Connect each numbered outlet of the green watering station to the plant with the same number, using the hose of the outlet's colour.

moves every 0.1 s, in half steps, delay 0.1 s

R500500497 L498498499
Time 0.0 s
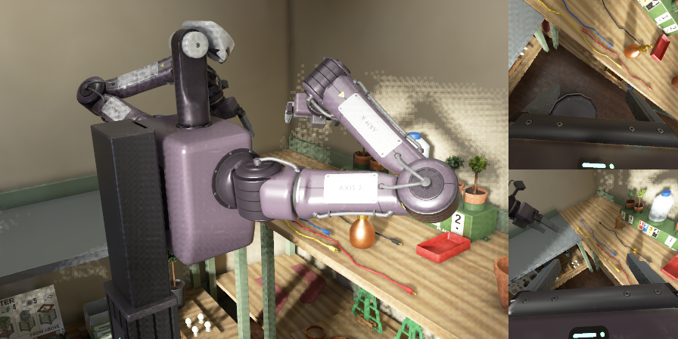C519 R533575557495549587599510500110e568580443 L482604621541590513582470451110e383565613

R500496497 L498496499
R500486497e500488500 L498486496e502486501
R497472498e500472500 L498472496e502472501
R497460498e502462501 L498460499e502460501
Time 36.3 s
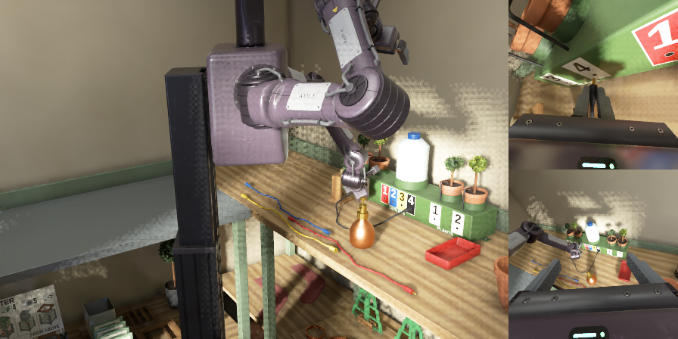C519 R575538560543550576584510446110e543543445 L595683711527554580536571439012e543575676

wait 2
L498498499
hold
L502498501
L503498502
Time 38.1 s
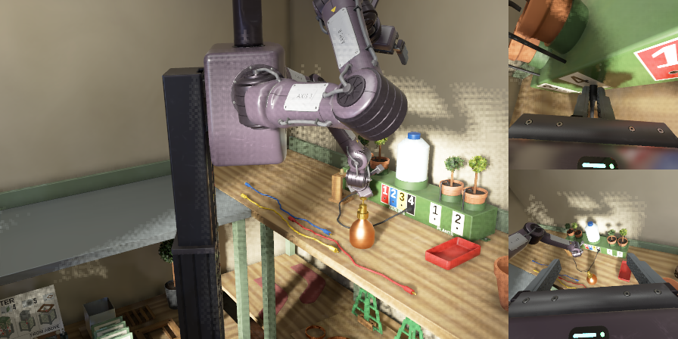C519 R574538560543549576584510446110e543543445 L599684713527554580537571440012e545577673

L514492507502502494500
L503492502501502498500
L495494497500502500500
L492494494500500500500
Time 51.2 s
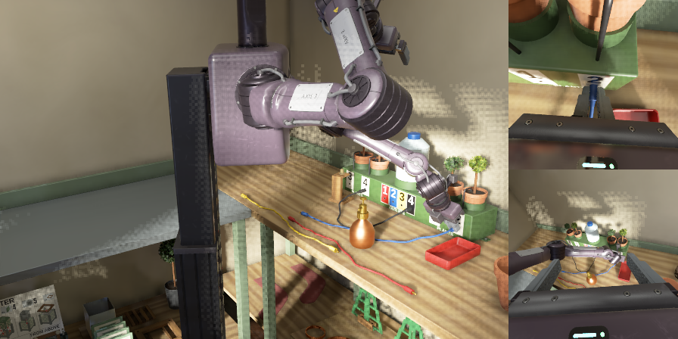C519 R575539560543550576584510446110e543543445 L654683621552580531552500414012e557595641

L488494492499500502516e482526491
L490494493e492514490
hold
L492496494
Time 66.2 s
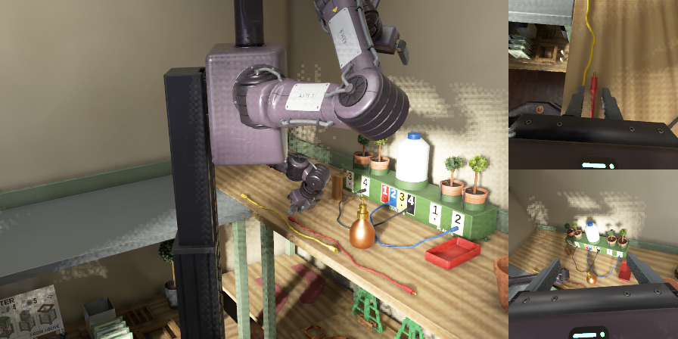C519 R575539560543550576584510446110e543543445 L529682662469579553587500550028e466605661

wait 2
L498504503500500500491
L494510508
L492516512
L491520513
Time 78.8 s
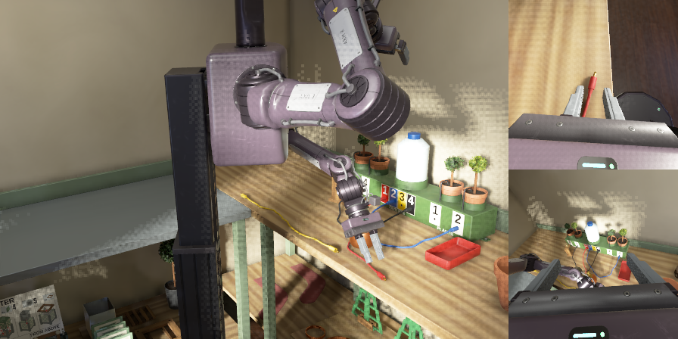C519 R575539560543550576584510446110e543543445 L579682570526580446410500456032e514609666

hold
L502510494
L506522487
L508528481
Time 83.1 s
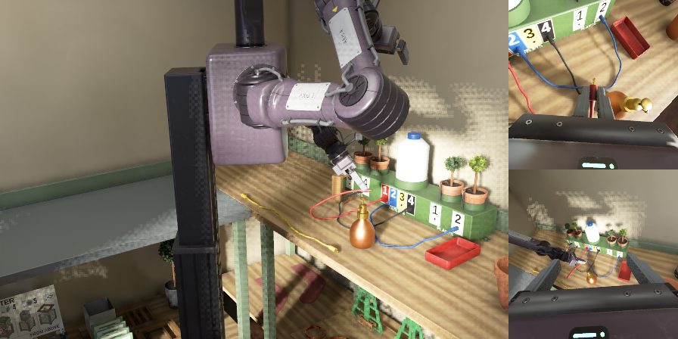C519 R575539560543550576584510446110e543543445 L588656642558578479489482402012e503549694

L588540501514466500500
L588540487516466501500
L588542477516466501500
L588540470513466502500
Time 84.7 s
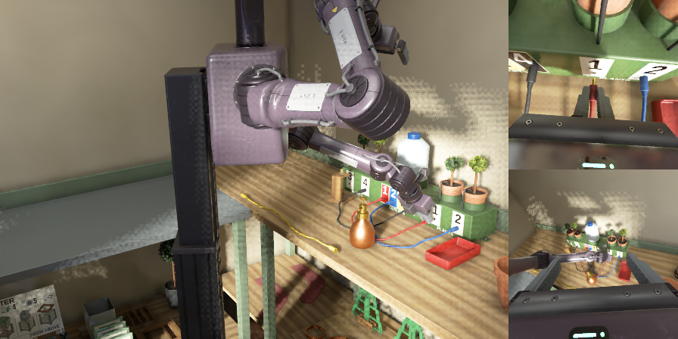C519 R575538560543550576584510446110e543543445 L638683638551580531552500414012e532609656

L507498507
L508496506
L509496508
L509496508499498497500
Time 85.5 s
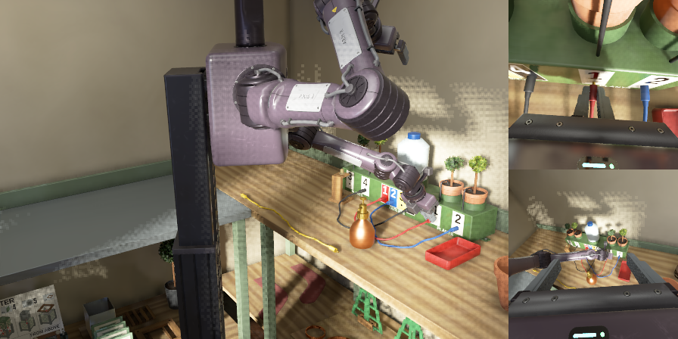C519 R575538560543549576584510446110e543543445 L642683640551580531552500414012e534608654

L522492522
L525490527
L530490530503496492500
L533490534502494489500
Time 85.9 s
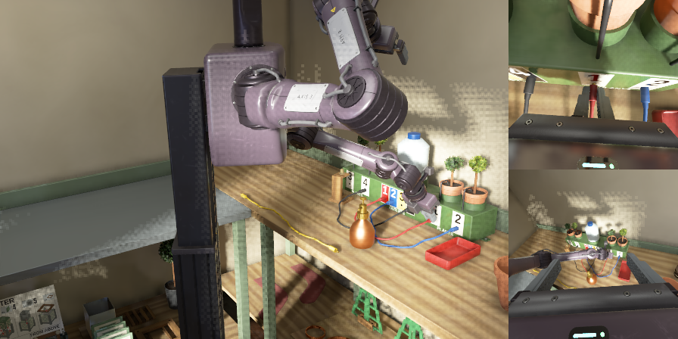C519 R574538559543549576584510446110e543543445 L642683640551581531552500414012e535608654

hold
L524488528
L515490520504496493500
L506492509502498497500
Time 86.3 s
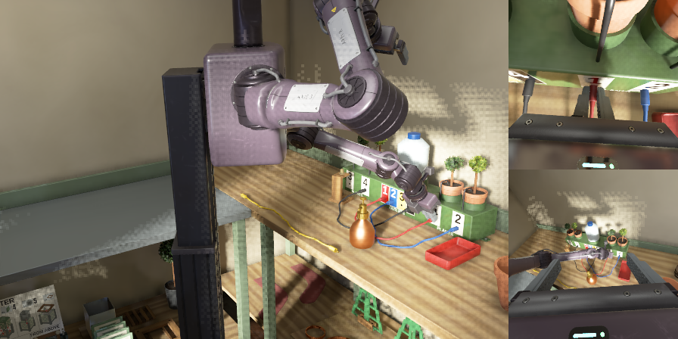C519 R574538559543549576584510446110e543543445 L643683641551580530552499414012e536608653

L497494501501500498500
L491496496
L491496496500500500500
L491496496
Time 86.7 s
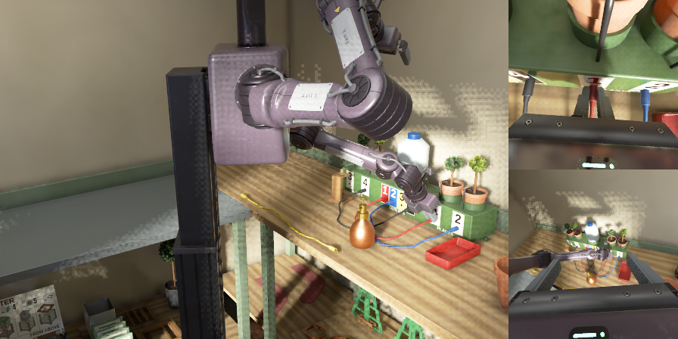C519 R576539560543550576584511446110e543543445 L643683641551580531552499414012e535608655

L491496496502500501500
hold
hold
L491496496500500500516
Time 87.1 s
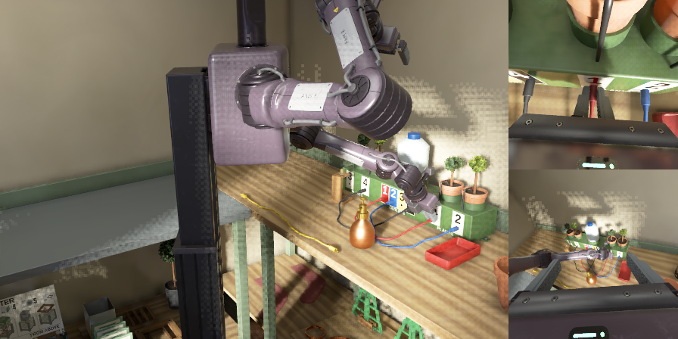C519 R575539560543550576584510446110e543543445 L643683641551580531552500414012e535608654

L492496497
hold
L495496497
L497496498
L499496502
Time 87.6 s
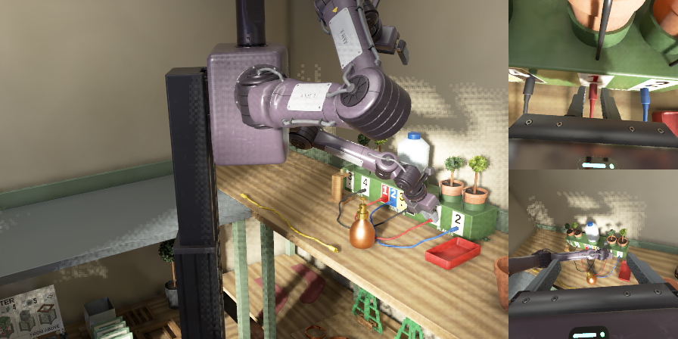C519 R575538560543549576584510446110e543543445 L642682640552580531552500414028e535608654

L491480499499502502500e491504503
L476462496500506500500e475504519
L455450499500516500500
L440446508500528500500
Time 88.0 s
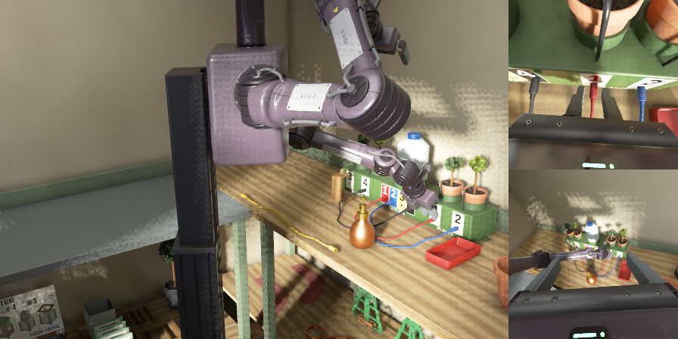C519 R575539560543550576584511446110e543543445 L639677640552580529549500413028e528608660

L427458516500534500500
L419472520500536500500
L415484523500538500500
L414492524498538499500
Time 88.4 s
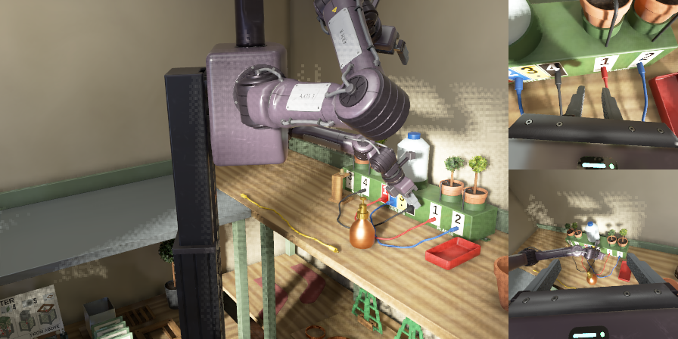C519 R575538560543549576584510446110e543543445 L625669643558580517528500404028e516603672

L412498520498536499500
L410498516500536500500
L408500508500538500500
L407500503500538500500
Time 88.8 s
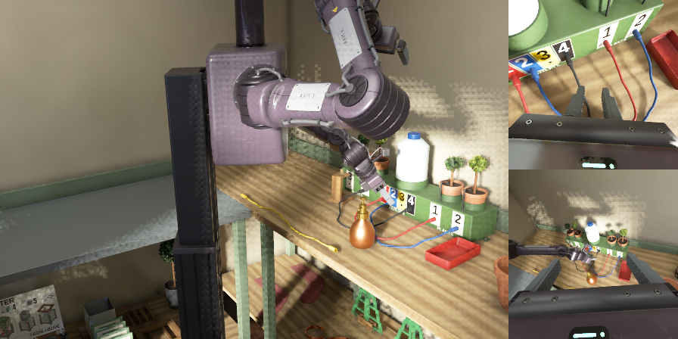C519 R575538560543550576584510446110e543543445 L607668647560580500501500400028e503585686

L407502495500536500500
L408502486500536500500
L408504479500536500500
L410504473498536499500
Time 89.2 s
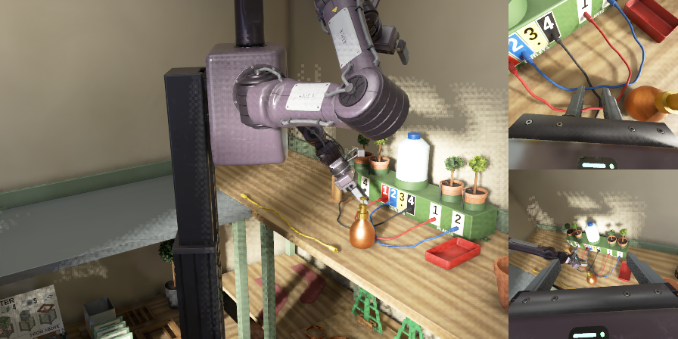C519 R575538560543550576584510446110e543543445 L584669646558580481469500405028e500560694

L410504466498536499500
L411506460501538498500
L417508452501538498500
L421510442498536499500
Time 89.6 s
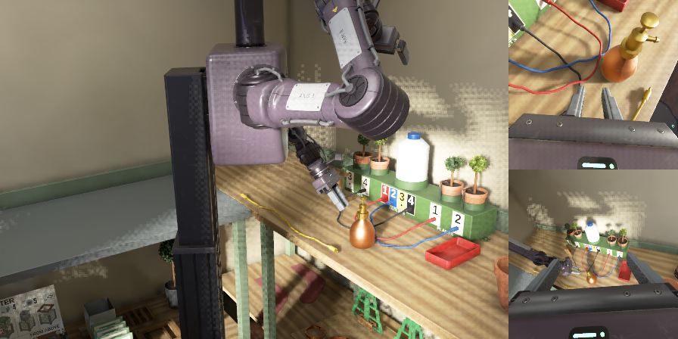C519 R575539560543550576584510446110e543543445 L567670639552579468447500415028e501553694

L434514434498536499500
L447520424500536500500
L466530422500536500500
L482538430500532500500
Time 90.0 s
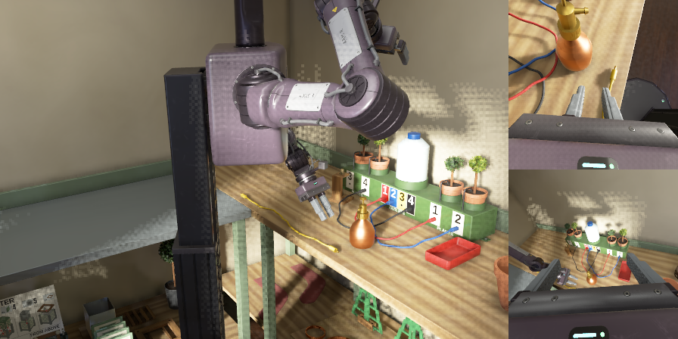C519 R575538560543550576584510446110e543543445 L552674625542579454426500433028e499558694

L496536449499522502500
L502530468499512502500
L502516482
hold
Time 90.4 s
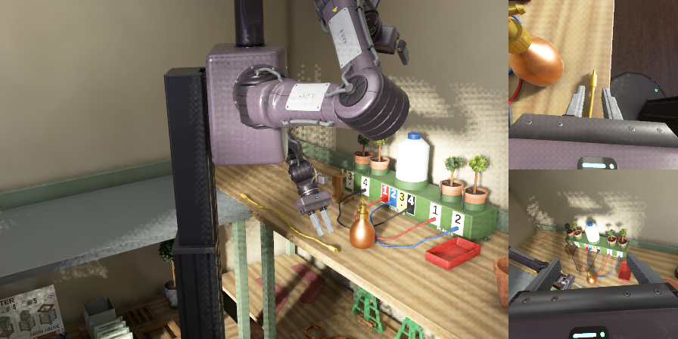C519 R575538560543550576584510446110e543543445 L551682614533579448415500447028e495573691

hold
hold
L503510492
L507522486
L511528481500502500500
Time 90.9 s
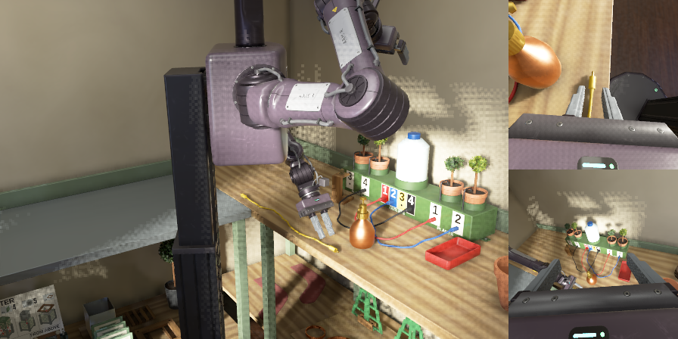C519 R575538560543550576584510446110e543543445 L551683612533579447415500447028e494575690

L512530479
L509524482
L506516487
L502508494
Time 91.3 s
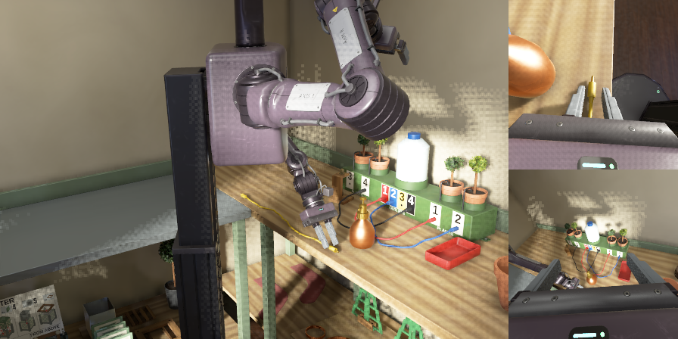C519 R575539560543550576584510446110e543543445 L554690608532579447415500448028e494585686

hold
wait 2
L498498499500500500472
hold
hold
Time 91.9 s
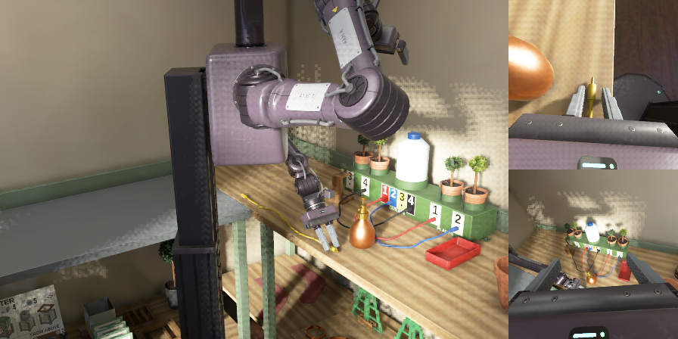C519 R575539560543550576584510446110e543543445 L554690607532579447415499448028e494586686

hold
hold
hold
L499488502501498498500
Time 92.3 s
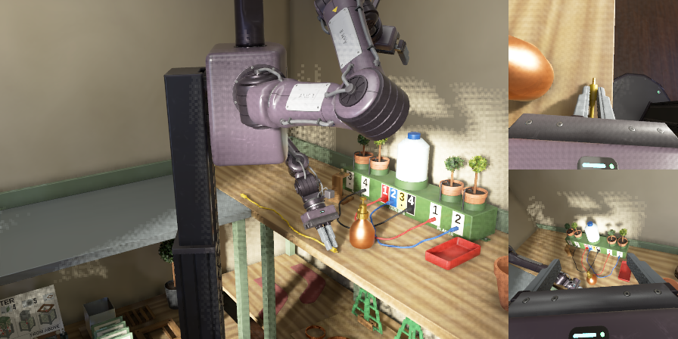C519 R575539560543550576584510446110e543543445 L554690607532579447415499448012e494586686

L499468502501494498500
L500446507500486500500
L502430516500474500500
L500428529500466500500
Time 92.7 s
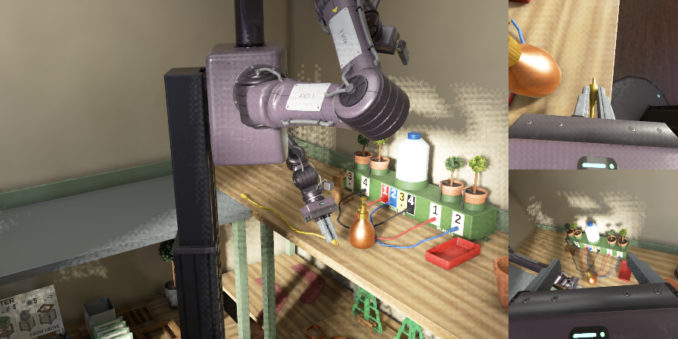C519 R575539560543550576584510446110e543543445 L555680609538579451421500439012e494576690

L500432543500464500500
L506444559500464500500
L515460570500462500500
L530476573501462498500
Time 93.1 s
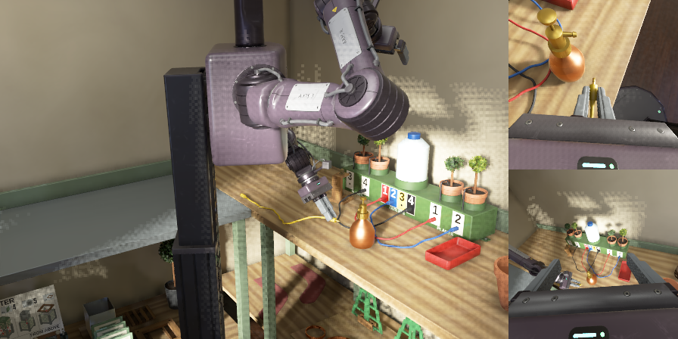C519 R575538560543550576584510446110e543543445 L556669620548579462438500422012e497562694

L545488569501462498500
L559498566500462500500
L565502561500462500500
L570504554501462498500
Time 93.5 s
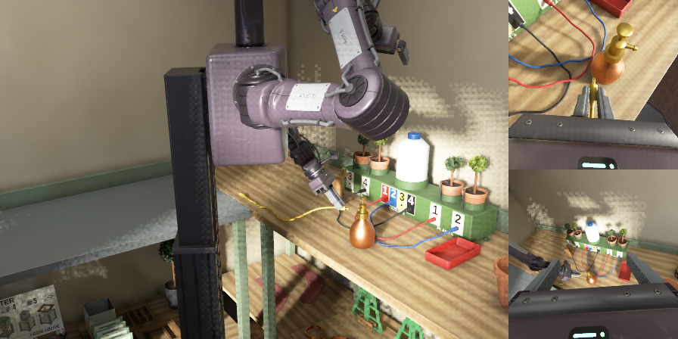C519 R575539560543550576584510446110e543543445 L567667635557579477463499407012e501554694

L569506551501464498500
L570508550500464500500
L570510547502462501500
L569512544502462501500
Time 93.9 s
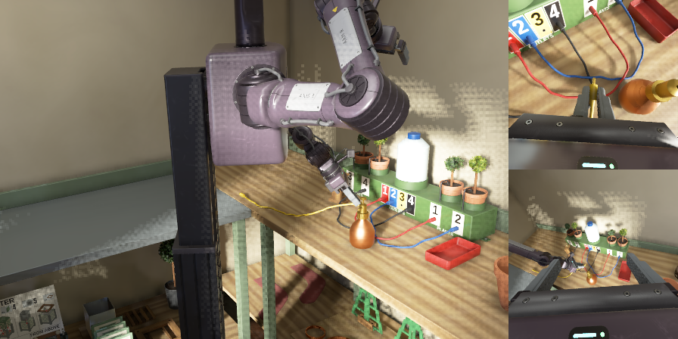C519 R575538560543550576584510446110e543543445 L583669646561579494490500400012e499563694

L569514544500462500500e492586476
L568516546500464500500
L565518546500462500500
L566520545501462498500
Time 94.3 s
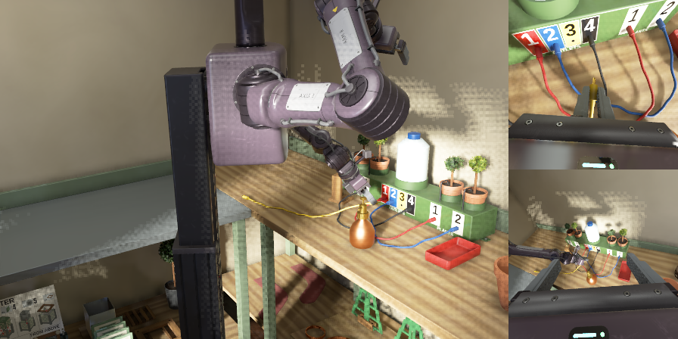C519 R575538560543550576584510446110e543543445 L599672657560579511519500402012e497580689

L565526543501464498500
L560528540500466500500
L552530535500468500500
L541526525500476500500
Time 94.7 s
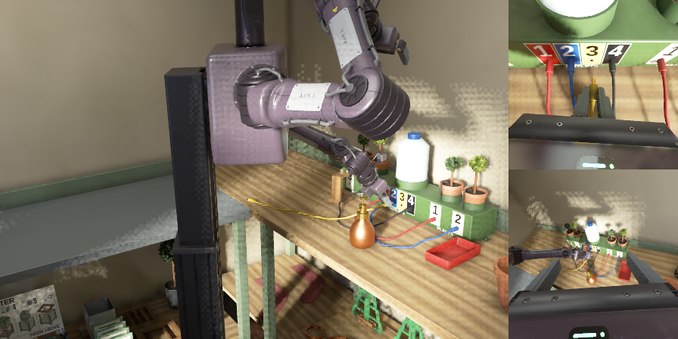C519 R575539560543550576584510446110e543543445 L614680667554579529547499412012e506599677

L529520517
L517512511
hold
hold
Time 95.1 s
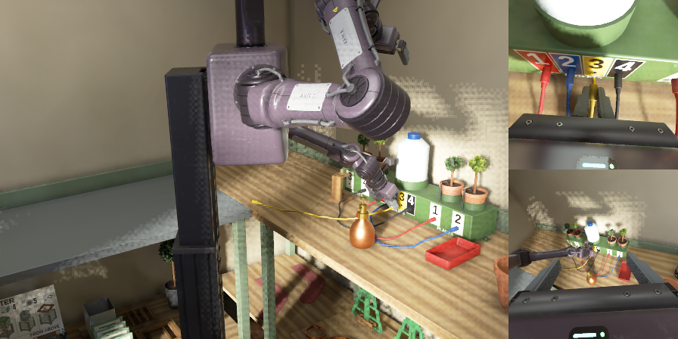C519 R575539560543550576584510446110e543543445 L619683670553579531551500414012e510602674

L498496499
hold
hold
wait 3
L503498499
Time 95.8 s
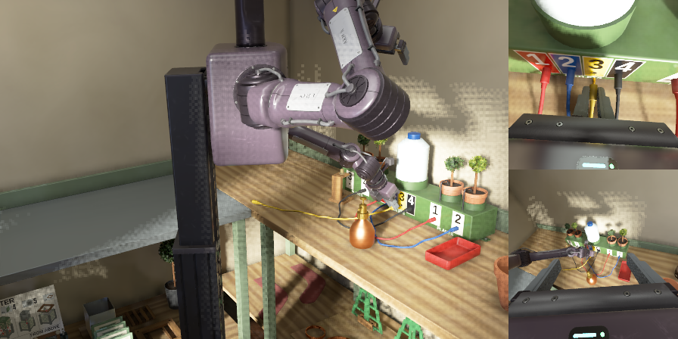C519 R575539560543550576584510446110e543543445 L619683670553579531551499414012e510602674

L507498500
L511498502
L508498506
L509496508501498498500
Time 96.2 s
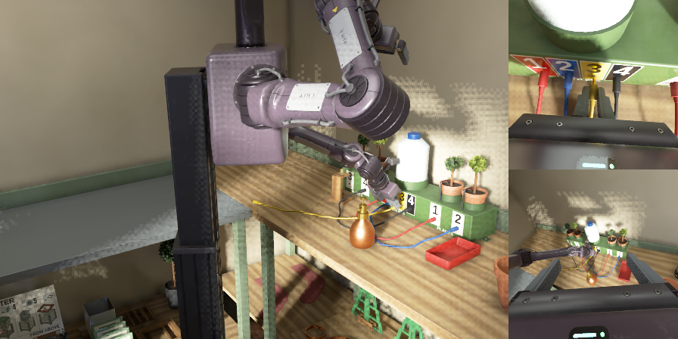C519 R575539560543550576584510446110e543543445 L621683670553579531551499414012e511602673

L511494509
L511494509501498498500
L516492513502498497500
L519490515503498495500
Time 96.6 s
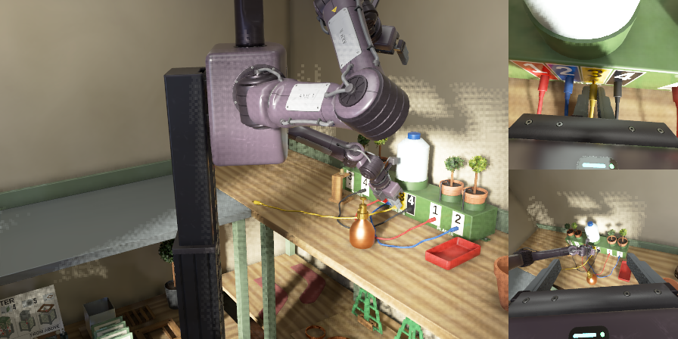C519 R575538560543549576584510446110e543543445 L622683671552579532552500415012e513603673

L520490516502498494500
L525488519503498492500
L529486524
L534486528502496489500
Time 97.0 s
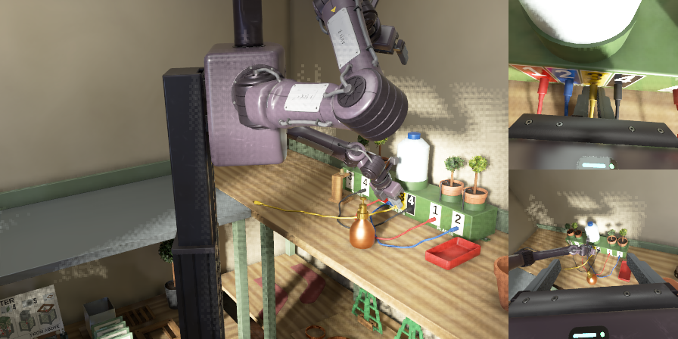C519 R574538559543549576584510446110e543543445 L623683672552579532552500414012e514603672

L536484529503494488500
hold
L529484524
L519488518503498492500
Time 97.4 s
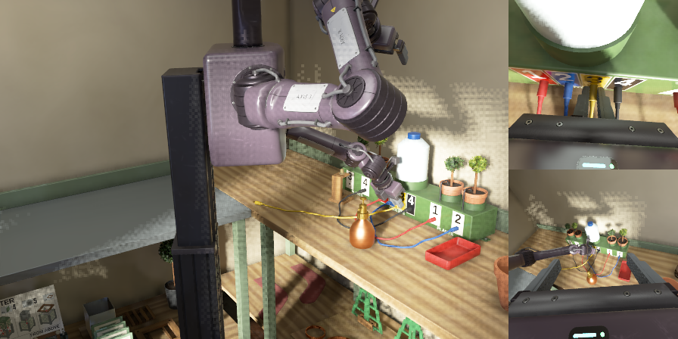C519 R574538559543549576584510446110e543543445 L624683673552579532552500415012e515603671

L509490508501500496500
L500494500499500497500
L493496493500502500500
L491496492
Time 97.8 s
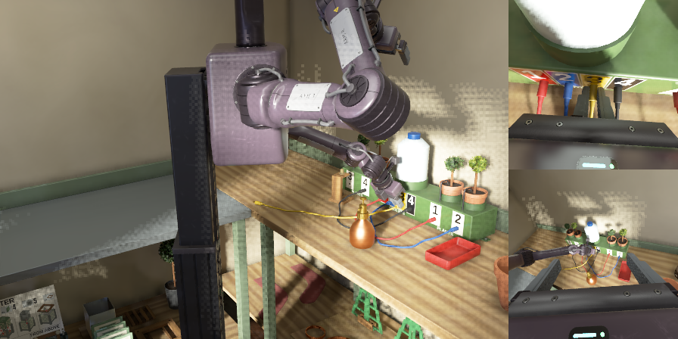C519 R576539560543550576584511446110e543543445 L624683673552579532552500415012e514603672

hold
hold
hold
L493496493500500500516
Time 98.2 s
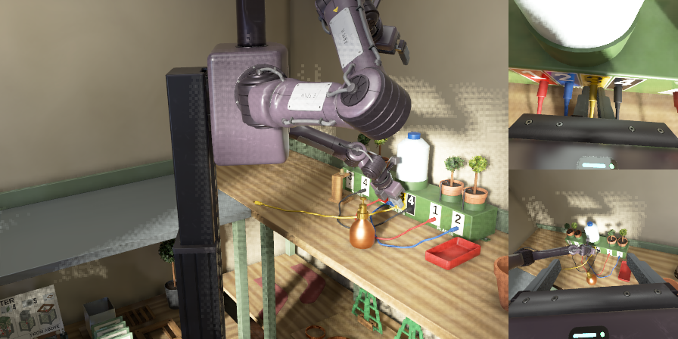C519 R575539560543550576584510446110e543543445 L624683673552579532552500414012e514603673

L494498494
hold
L496498495
hold
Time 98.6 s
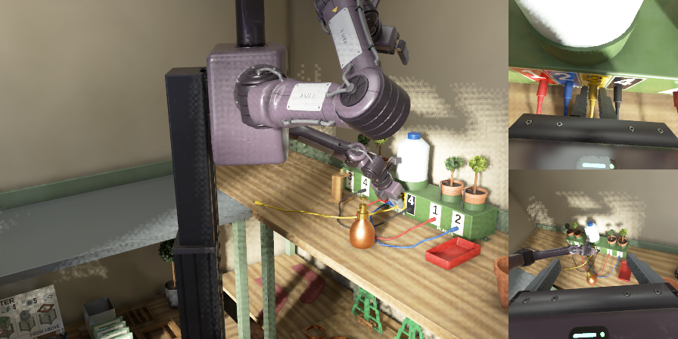C519 R575538560543550576584510446110e543543445 L623683672552579532552500414024e514603672

L498494499
L489480498
L472464498500496500500
L450456503500484500500e463492516
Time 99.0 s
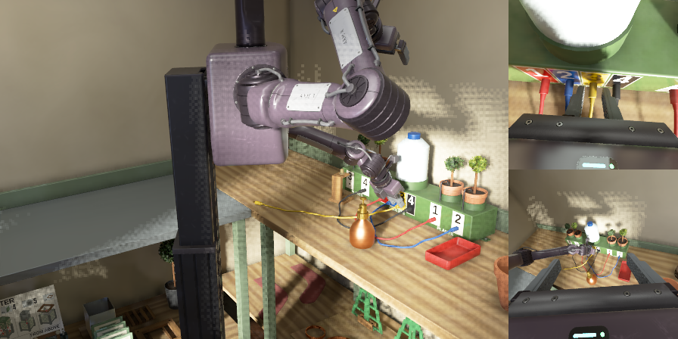C519 R575539560543550576584510446110e543543445 L622680672552579532552500415028e513602673

L433458510500472500500
L424466516500464500500
L421476521501462498500
L418486522503462499500
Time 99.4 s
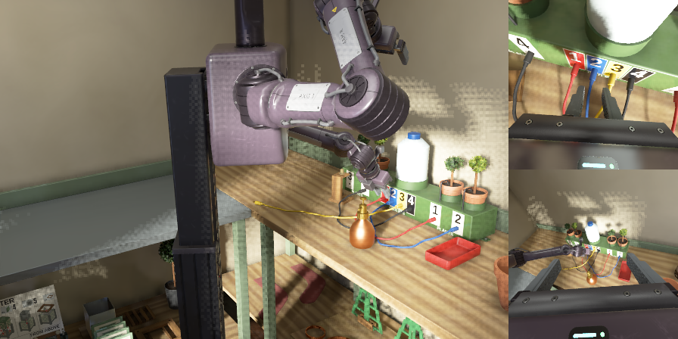C519 R575538560543550576584510446110e543543445 L608672674545579542569500428028e503600677

L415492523502462501500
L414496524500462500500
L411500525500462500500
L412502523502462501500
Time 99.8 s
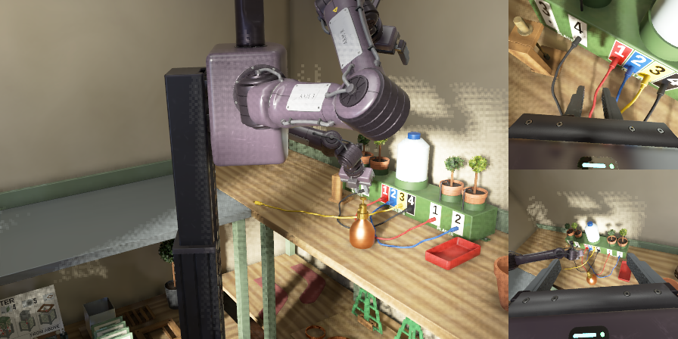C519 R575539560543550576584510446110e543543445 L587671680529579554588500453028e490598677

L415502523503464499500
L415502523503464499500
L413504521502462501500
L413504521500462500500
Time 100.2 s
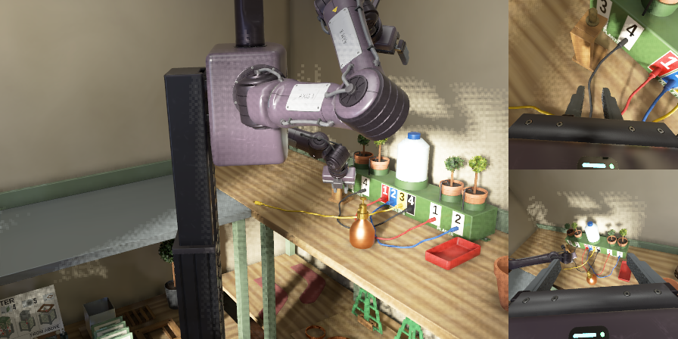C519 R575539560543550576584510446110e543543445 L568672685513578561598500479028e480598675

L413502521500462500500
L415502520502464501500
L415502520502464501500
L415502520503462499500
